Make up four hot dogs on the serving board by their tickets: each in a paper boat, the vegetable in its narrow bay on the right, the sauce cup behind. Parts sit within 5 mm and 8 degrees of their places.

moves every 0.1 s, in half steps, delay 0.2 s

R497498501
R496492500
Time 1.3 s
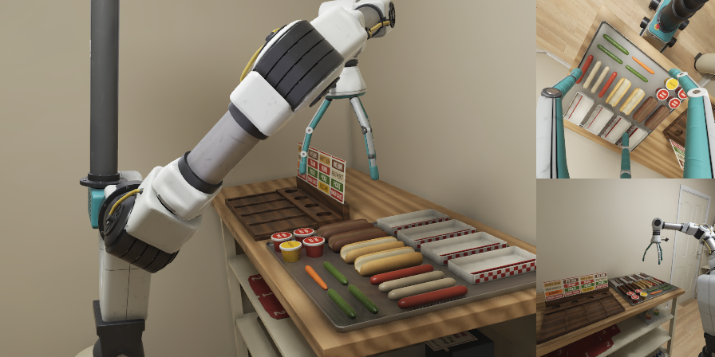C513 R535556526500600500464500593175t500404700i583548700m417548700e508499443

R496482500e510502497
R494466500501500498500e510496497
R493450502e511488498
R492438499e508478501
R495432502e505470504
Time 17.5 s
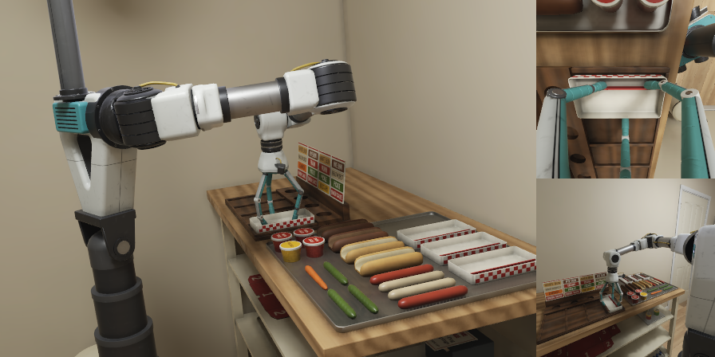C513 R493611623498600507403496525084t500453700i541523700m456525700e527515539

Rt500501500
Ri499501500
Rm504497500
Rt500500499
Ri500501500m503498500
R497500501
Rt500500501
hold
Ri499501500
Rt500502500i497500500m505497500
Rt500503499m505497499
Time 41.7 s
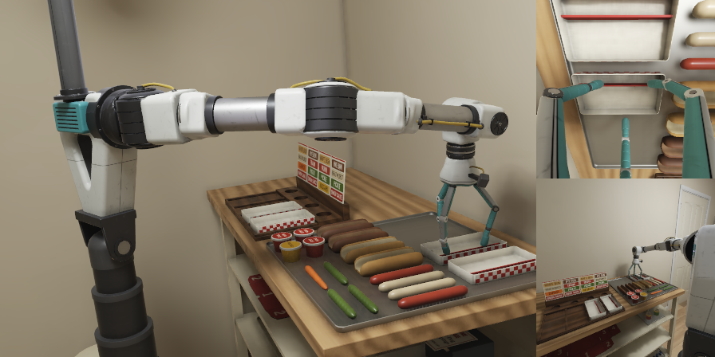C513 R597612548498600507403496525096t500446699i547527699m452527700e522522497

hold
R496498500
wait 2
Rt500505500i495498500m504498500
hold
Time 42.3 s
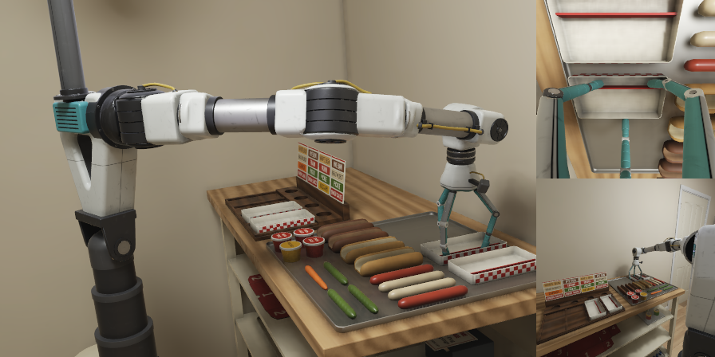C513 R597614548498600507403496525096t500446699i547527699m452527700e522523497

Rt500505500i495498500m504498500
Rt500501500i498499500
Rt500505499i493496499m508496499
Rt500507499i491495499m510495499
R496490500t500508499i490495499m511494499
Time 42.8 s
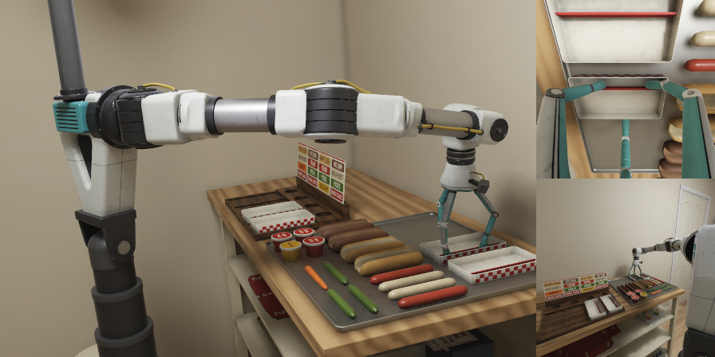C513 R597614548498600507403496525087t500451699i542524699m455526700e522523497

R496480500t500507500i491496500m511493499
R496464500t500503500i494499500m509495499
R496450499t500501500i497501500m507496499
R496440499t500499501i498503500m506497500
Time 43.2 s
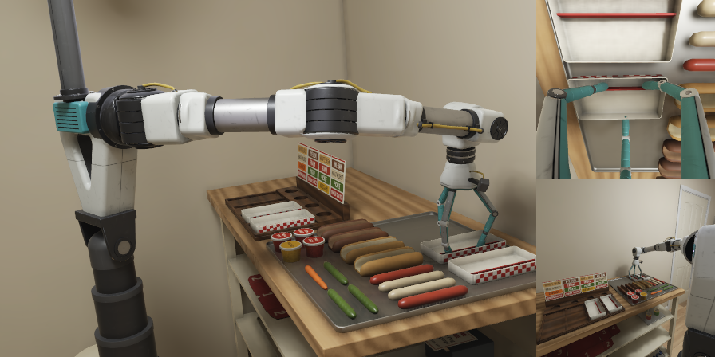C513 R597612548498600507403496525080t500456699i539520699m456525699e522522496

R496436499i498503500m505498500
R496446500t500499500i499503500m504499500
R496466500
Rt500499500i500502500m504499500
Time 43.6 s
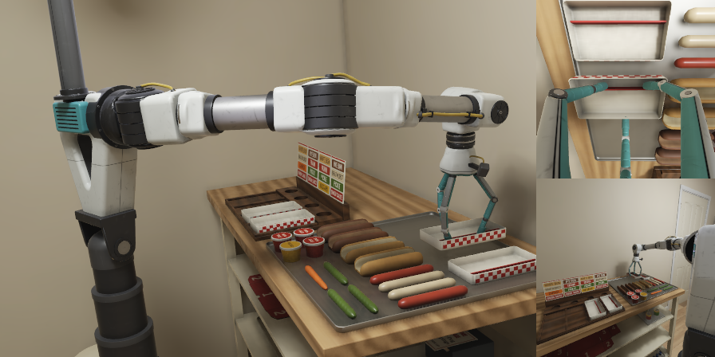C513 R597603548498600508403496525082t500454700i539522699m456526700e522519495

Rt500499500
Rm503498500
hold
R493492502i500501500
R482480508
R466468517
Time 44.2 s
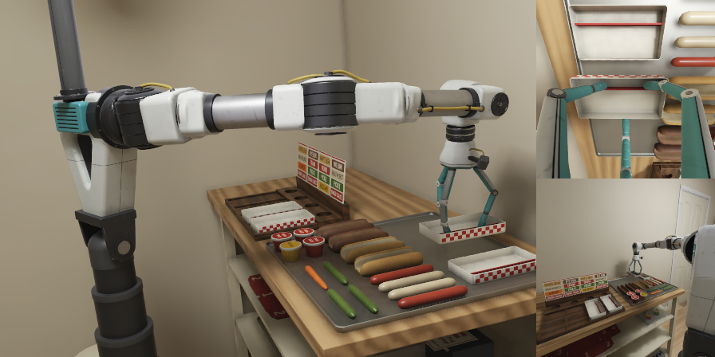C513 R597601548498600507403496525084t500453699i540523699m456526700e522519495

R439466532m502499500
R415472544
R394484558
R380490568e488496470
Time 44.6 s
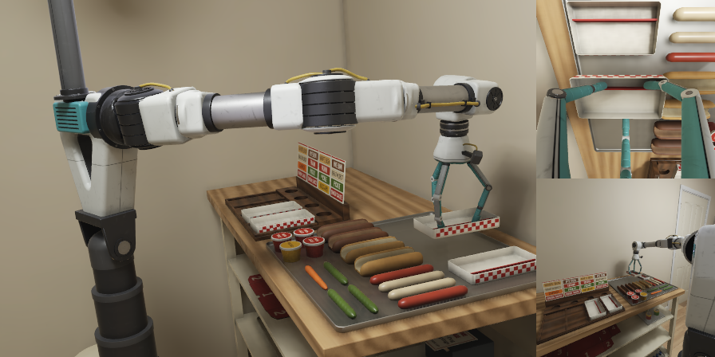C513 R591597551498600507403496525084t500453699i541523699m456526700e520517491

R372496571e490498475
R368498572e492498482
R369500570m503498500e495500490
R369500570e498500499
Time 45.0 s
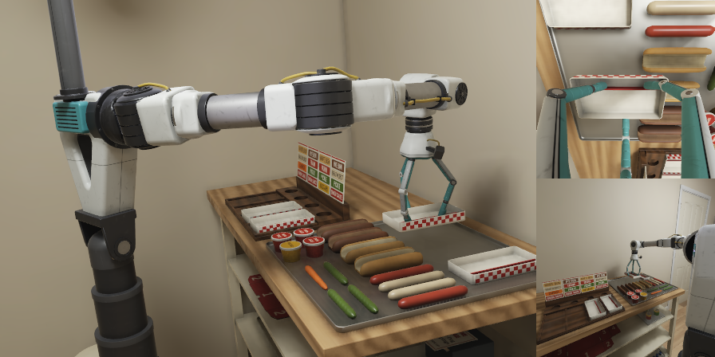C513 R573596562499600507403497525084t500453699i541523699m456526700e518517486

R370500572e502498507
R369498574e508498518
R372498578e513494528
R375498581e518492543
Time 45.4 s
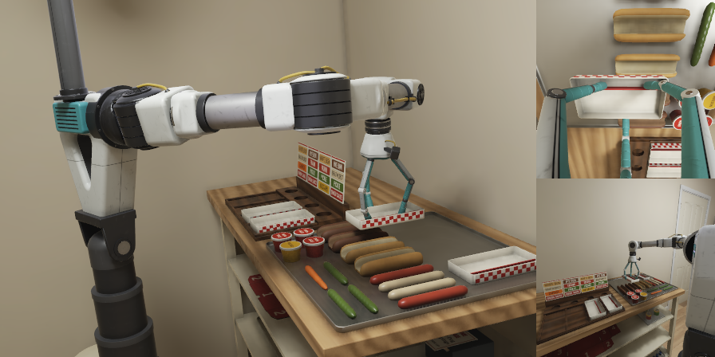C513 R552596574499600507403497525084t500453699i541523699m456526700e518516487

R380500585e522492553
R382500590e526492568
R388500597e527488585
R392500602
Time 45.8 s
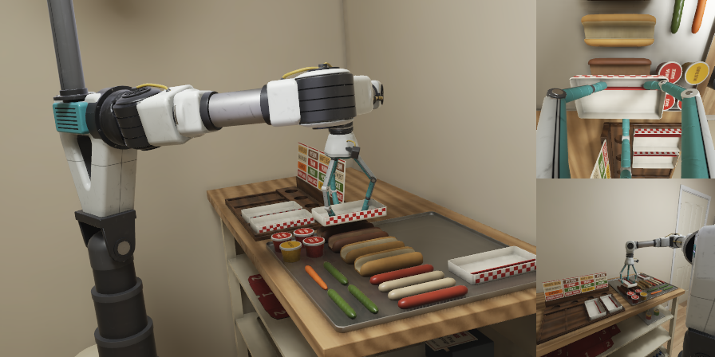C513 R532597587499600507403497525084t500453699i541523699m456526700e522515496

R400500610
R405500614
R414500619
R419498623e508488631
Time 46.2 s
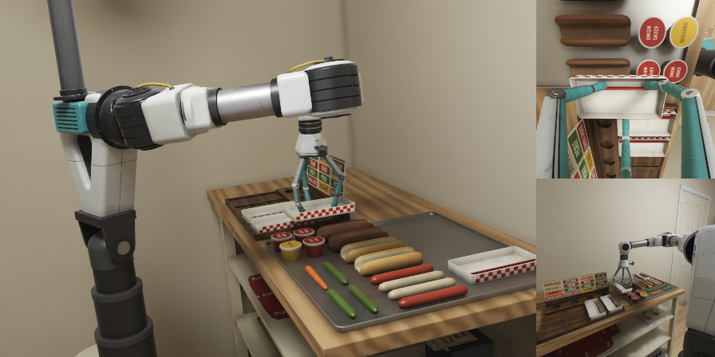C513 R516597604498600507403497525084t500453699i541522699m456526700e526512514

R424500625
R429500629501500498500i499500500
R433498631
R433498631
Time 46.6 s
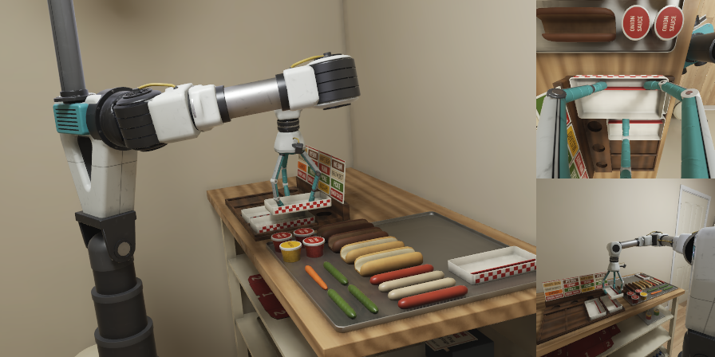C513 R503598624498600507403496525084t500453699i541522699m456526700e527511537

R433498631i499501500
R433500631
R433502631
R436504628
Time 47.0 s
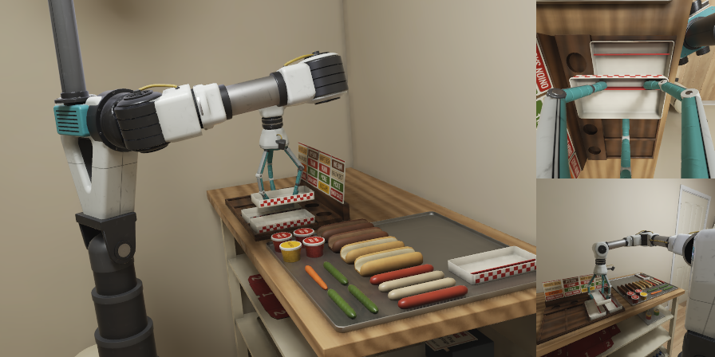C513 R493598645499600506403497525084t500453699i541522699m456526700e522511561

R441510615
R450518599e448512591
R462524571e461514564
R477526545
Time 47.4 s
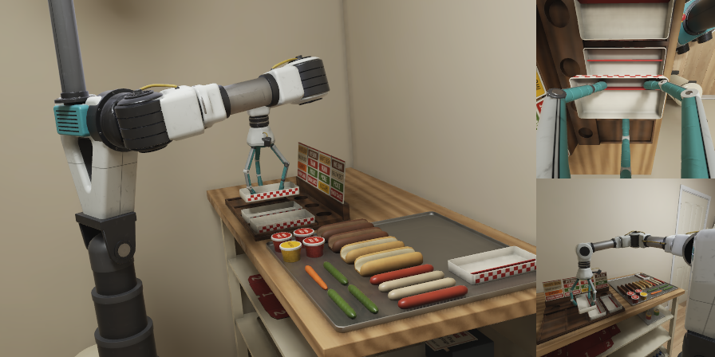C513 R483599665499600506403497525084t500453699i541522699m456526700e513513580

R487526523
R494516511
R496508505
hold
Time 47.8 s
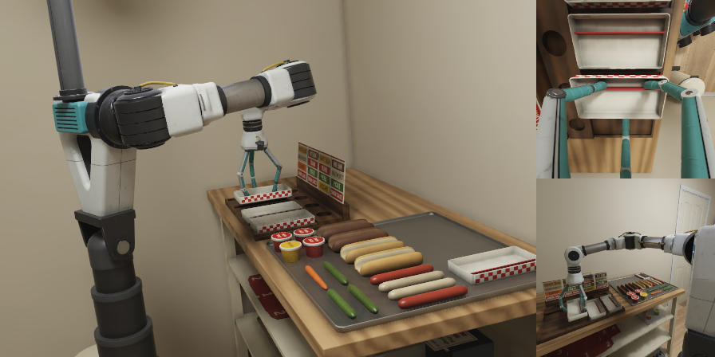C513 R480603673499600507403497525084t500453699i541522699m456526700e510515585

hold
hold
hold
hold
hold
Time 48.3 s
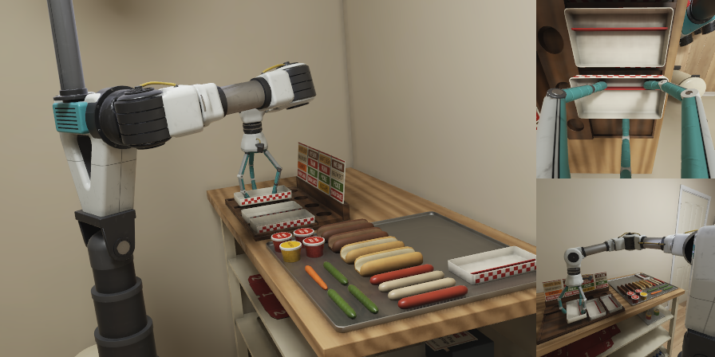C513 R480604673499600507403497525084t500453699i541522699m456526700e510515586

hold
hold
R498500499
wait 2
R496510500498500499500
R495520502496500499500
R495530502
R495532502497500497500
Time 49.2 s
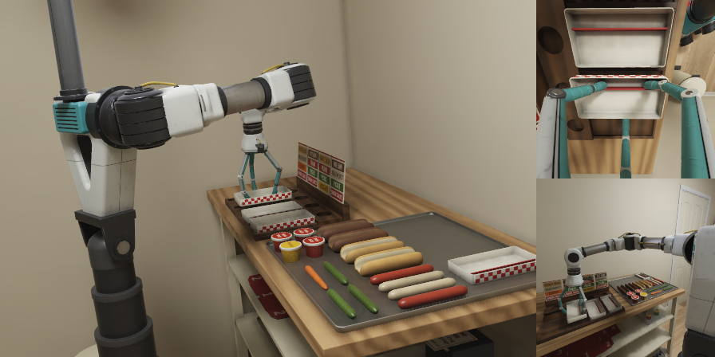C513 R480605673499600507403497525084t500453699i541522699m456526700e509516586

R495528502
R496522500
R497514501
hold
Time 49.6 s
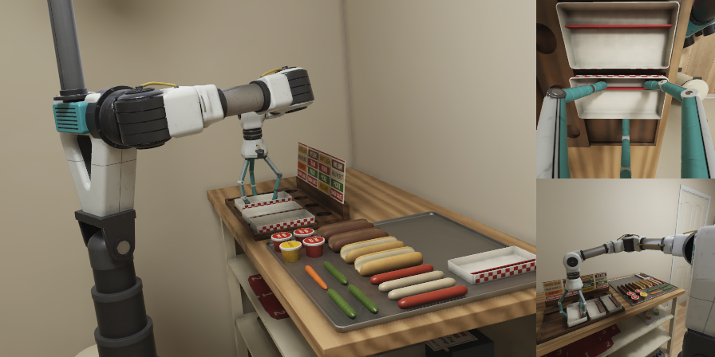C513 R479610674500600505403499525084t500453699i541522699m456526700e508519588

hold
hold
hold
Rm502499500
Ri500501500m501500500
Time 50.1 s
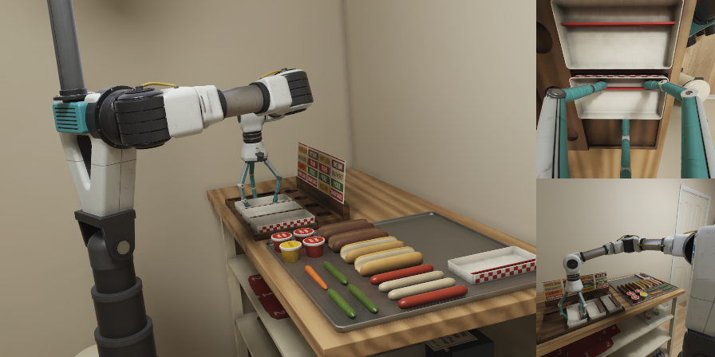C513 R480612674500600505403499525085t500452699i541522699m455527700e508519588

Rt500499500m499500500
Rt500498500i501501500m499501500
Rt500497500i502501500m498501500
Rt500497500i503502500m498501500
Rt500495500i506504500m496502500
R496498499m498501500
Rm500499500
hold
R498494499i500501500m501499500
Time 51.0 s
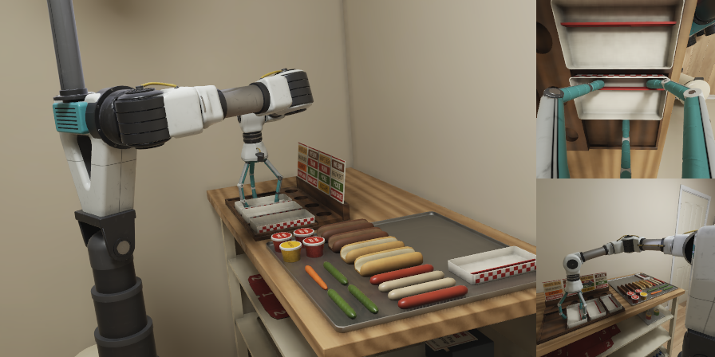C513 R480612674500600505403499525096t500446699i547526699m452528700e508519588

R497478501
R499458497
R507438488
R520430469
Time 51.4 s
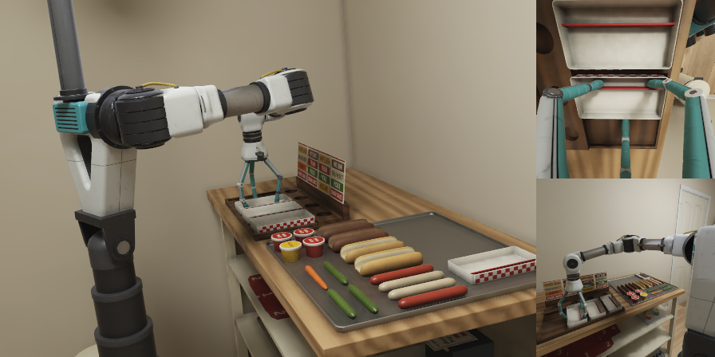C513 R480609674500600505403499525096t500446699i547527699m453527700e508518588

R546440441
R567458414
R583478395
R590490387499500502500
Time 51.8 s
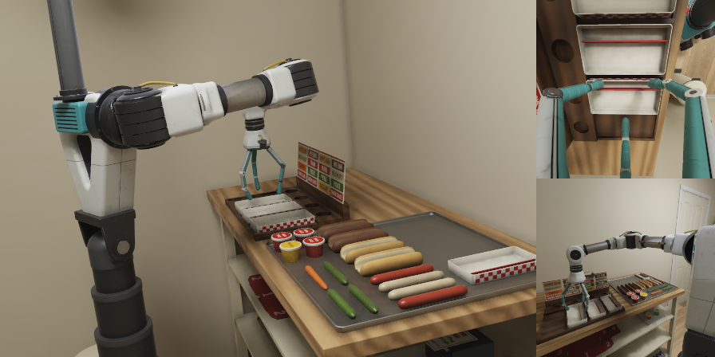C513 R486600666500600505403499525096t500446699i547527699m453527700e514512579

R591498385
R591498385
R591500385
R591498385e529500372
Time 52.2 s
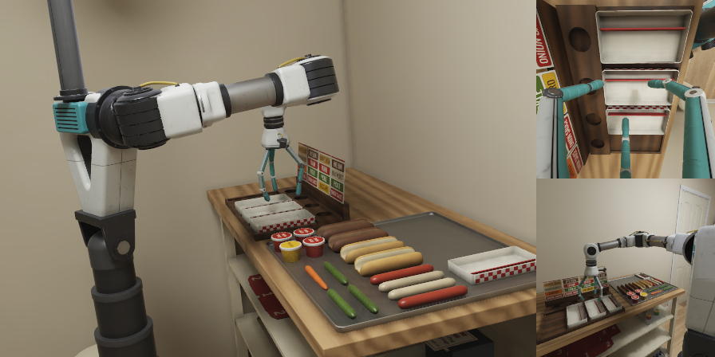C513 R501599648499600506403498525096t500446699i547527699m453527700e523512558

R591500385500500500500e523500372
R589498384
R589500384
R591498385
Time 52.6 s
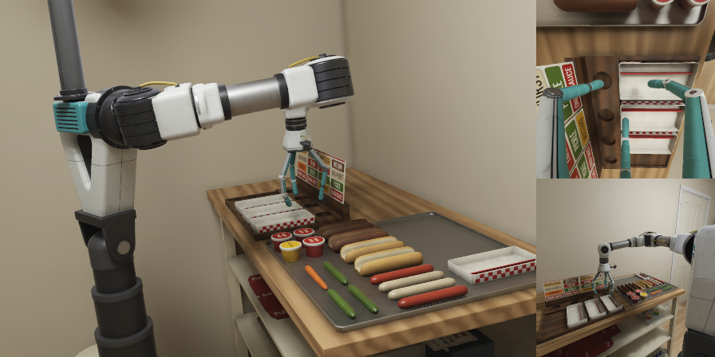C513 R516599629499600506403498524096t500446699i547527699m453527700e527512537

R590498387
R590498387500502500500
R590500387e487510392
R591500385e482508397
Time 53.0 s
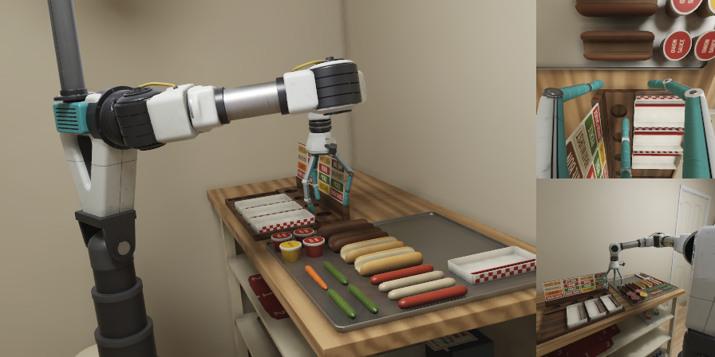C513 R531599610499600506403497525096t500446699i547527699m453527700e527514518

R591500385500500500500
R591498385
R591498385
R591498385
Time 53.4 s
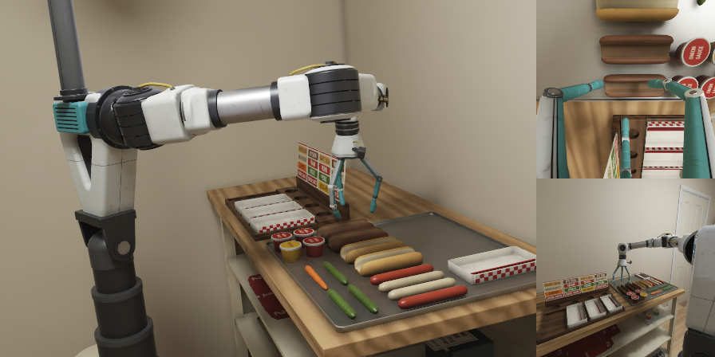C513 R546600592499600507403497525096t500446699i547527699m453527700e524515502

R591498385
R591498385
R589498384500500500500
R589498384
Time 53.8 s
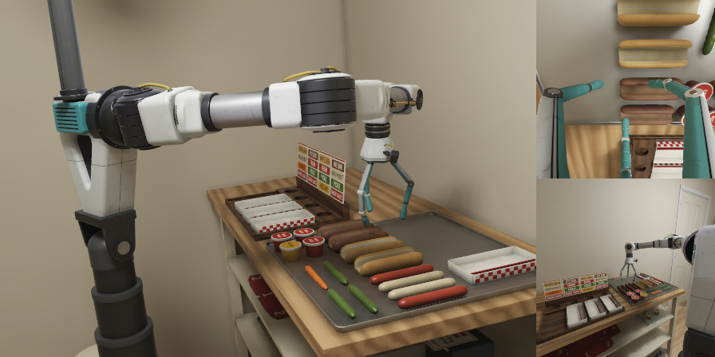C513 R562600573498600507403497525096t500446699i547527699m453527700e520518490

R591498385e486504469
R591498385e491502479
R591498385e494500487
R590498387
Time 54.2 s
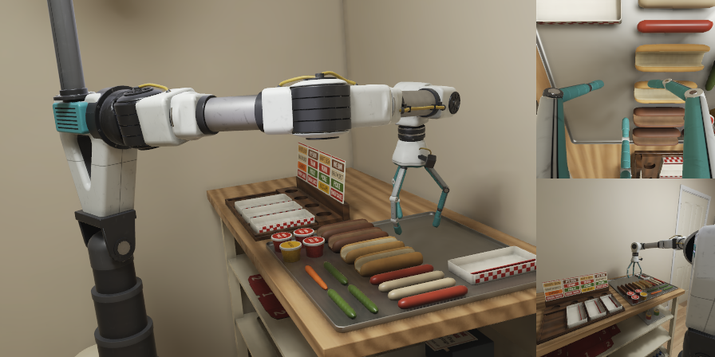C513 R577600554498600507403496525096t500446699i547527699m453527700e517519484

R590498387
R588500388
R580504396
R569510409
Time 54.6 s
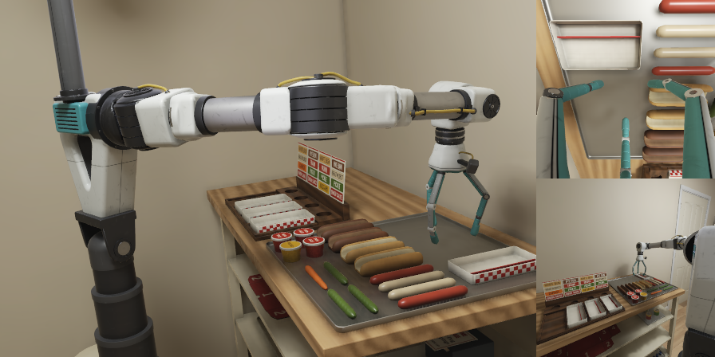C513 R592601536498600508403496525096t500446699i547527699m453527700e517519484

R551516434
R532520456
R515516478
R505512487
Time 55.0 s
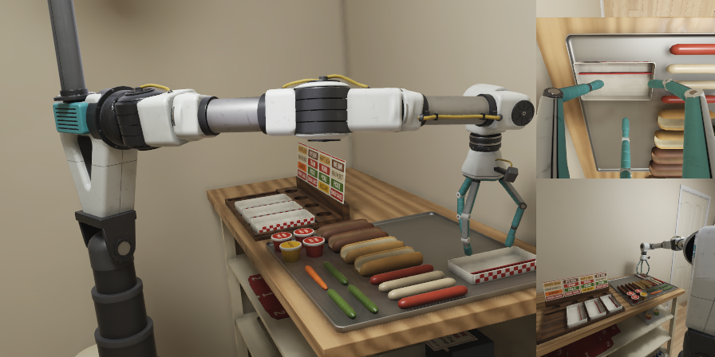C513 R602603523498600507403496525096t500446699i547527699m453527700e519521488

hold
R499500497500500500500
hold
hold
